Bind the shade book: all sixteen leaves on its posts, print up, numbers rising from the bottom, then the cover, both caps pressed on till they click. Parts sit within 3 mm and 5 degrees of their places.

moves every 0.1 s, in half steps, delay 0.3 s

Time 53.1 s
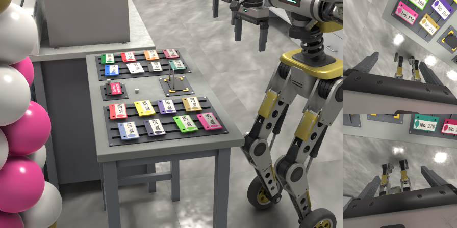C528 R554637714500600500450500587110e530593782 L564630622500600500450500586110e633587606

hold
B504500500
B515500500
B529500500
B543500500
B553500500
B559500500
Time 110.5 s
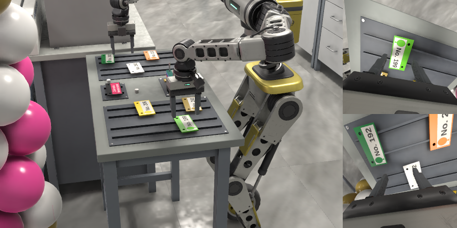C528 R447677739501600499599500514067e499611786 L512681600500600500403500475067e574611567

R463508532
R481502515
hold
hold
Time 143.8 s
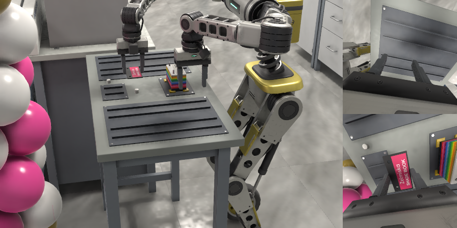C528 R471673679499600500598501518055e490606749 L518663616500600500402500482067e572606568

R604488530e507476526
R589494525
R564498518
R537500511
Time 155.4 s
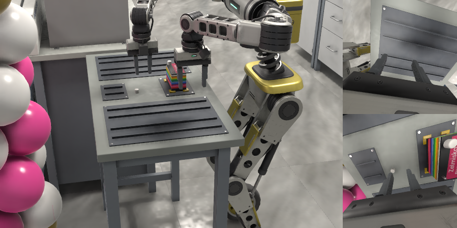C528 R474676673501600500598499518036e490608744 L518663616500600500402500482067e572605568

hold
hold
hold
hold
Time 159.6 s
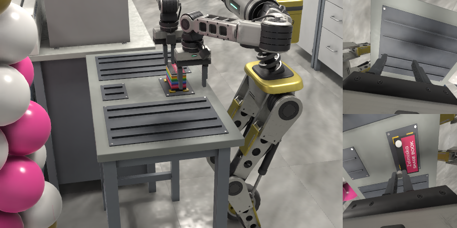C528 R501665675500600499598501519015e492599746 L518663616500600500402500482067e572605568

hold
R502504490
R503508482
R503510482
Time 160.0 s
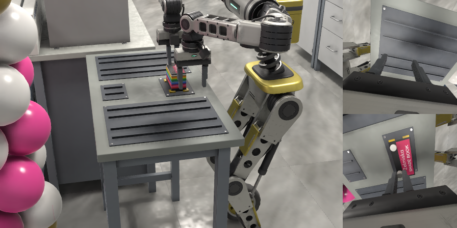C528 R503666676500600500598500518015e492600746 L518663616500600500402500482067e572605568

R502510488
R501512496
R500516498
R500518500
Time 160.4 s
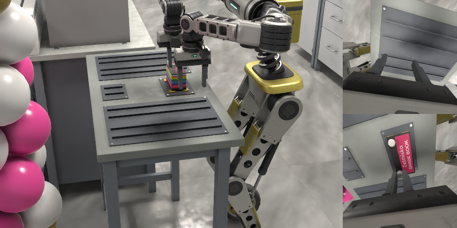C528 R503668673500600500598500518015e492600743 L518663616500600500402500482067e572605568

R500516500
R500514500
R500514500
R500514500
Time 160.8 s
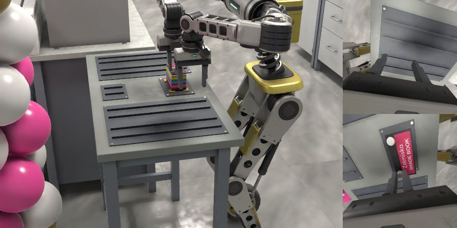C528 R503671672500600500598500518015e491602742 L518663616500600500402500482067e572605568

hold
R500506502
R502500502
R502498502
hold
R500498500
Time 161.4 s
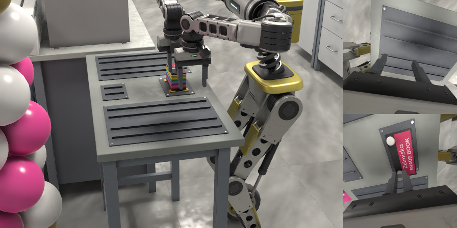C528 R503671672500600499598500519015e491603742 L518663616500600500402500482067e572605568

hold
R500498500500500500521
hold
R500500500
hold
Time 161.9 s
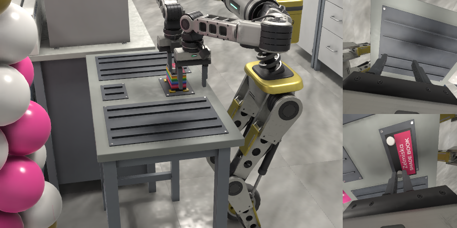C528 R503671672500600500598500519015e491602742 L518663616500600500402500482067e572605568

hold
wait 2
R499484506
R497468518500500500508
R492470551
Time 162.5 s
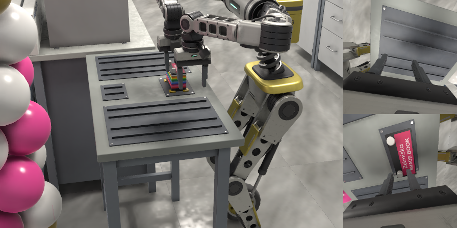C528 R503671672500600500598500519036e491602742 L518663616500600500402500482067e572605568

R489484588500500500506e504486586
R486492607e510490606
R485496611500500500507e519496612
R485498611
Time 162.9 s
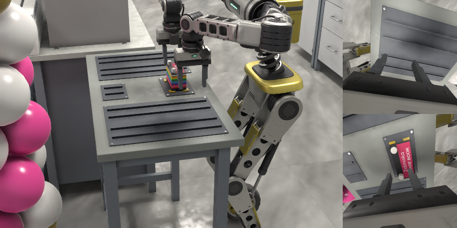C528 R502666680500600500598500518051e491600748 L518663616500600500402500482067e572605568

R485498611502500498507
R485498611
R485496611502500500506
R485496611
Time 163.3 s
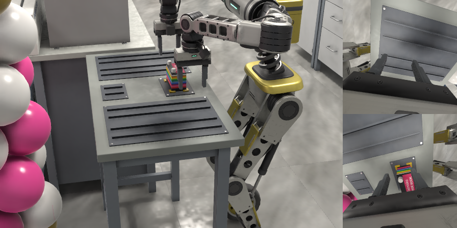C528 R499665706500600499598500518064e497600778 L518663616500600500402500482067e572605568

R487496612502500500507e575514596
R487496610
R486494603500500498503
R489496581
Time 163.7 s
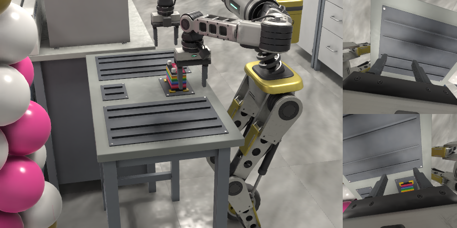C528 R496664730500600500598500518077e512603801 L518663616500600500402500482067e572605568

R491498555502500500500
R495500528
hold
R500500502
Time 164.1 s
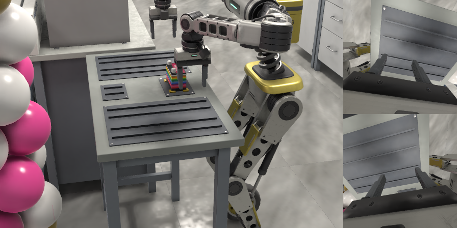C528 R493663748500600499598500519080e525608813 L518663616500600500402500482067e572605568

hold
hold
hold
hold
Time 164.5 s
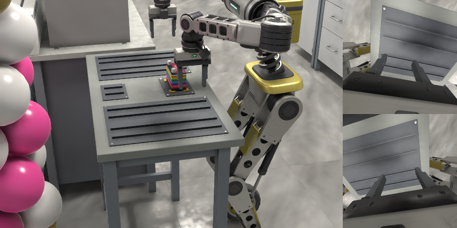C528 R493663749500600500598500518080e526609813 L518663616500600500402500482067e572605568

hold
hold
hold
hold
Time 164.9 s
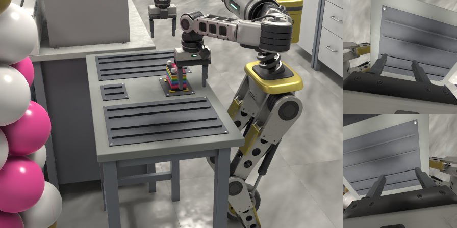C528 R493663749500600500598500518080e526609813 L518663616500600500402500482067e572605568

hold
hold
hold
hold
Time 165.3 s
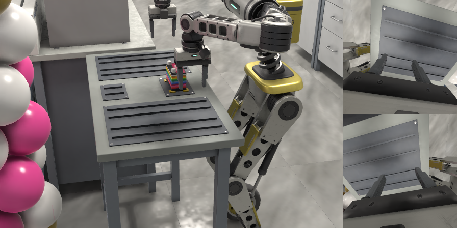C528 R493663749500600500598500518080e526609813 L518663616500600500402500482067e572605568

done
